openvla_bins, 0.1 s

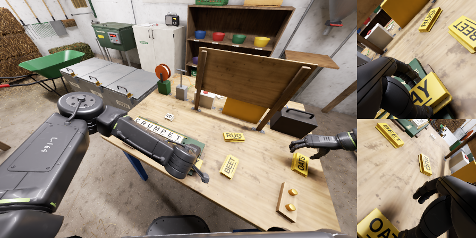R 524 146 504, -1 69 72, -86 -38 35, 56, tips 13 5 105, 20 74 106, 6 74 105, -8 34 55, -18 33 50. L 62 176 503, 1 69 73, -48 64 -60, 38, tips 14 -12 105, 20 -63 105, 6 -63 106, -9 -36 47, -18 -35 43. Base. Camera 540, 0 -69 -72

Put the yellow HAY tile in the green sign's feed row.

133 130 131 128 132 132 178 128 128 128 128 128 128 128 128 128 128 128 128 128 128 128 128 128 128 128 128 128 73 128 128 128 128 128 128 128 128 128 128 128 128 128 128 128 128 128 128
